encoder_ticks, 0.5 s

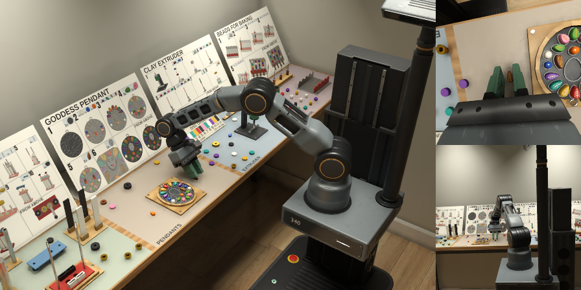R joints 68 46 77 11 91 17, 264 -404 808, -2 58 -82, 100 4 0, 19. Torso joints 359. Base. Camera 1348 519 1879, -66 -50 -56, -60 80 0
2821,2573,2921,2178,3081,2238,19,359,0,0,2048

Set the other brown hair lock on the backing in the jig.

2821,2575,2922,2178,3078,2235,9,359,0,0,2048
